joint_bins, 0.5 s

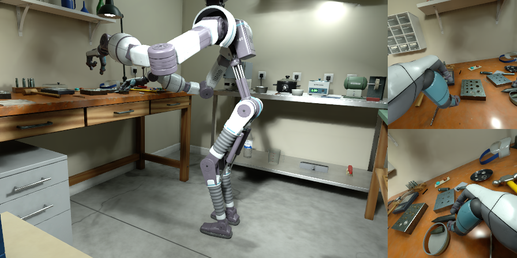R joints 53 20 -44 97 28 -46 82, 779 110 916, 12 82 -56, 98 -19 -8, 12, tips 20 35 152, 24 79 154, 9 56 79. L joints 20 66 4 115 57 -42 42, 693 436 1064, 38 -38 -84, -92 -18 -34, 31, tips 22 -23 153, 22 -94 155, 9 -54 92. Torso joints 499. Base. Camera -545 1629 1069, 43 -88 -21, -90 -44 4

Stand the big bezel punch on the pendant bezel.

127 128 128 127 128 129 128 17 129 131 127 128 128 128 128 128 128 129 128 128 128 128 128 128 66 128 128 128 128 128 128 128 128 128 128 128 128 128
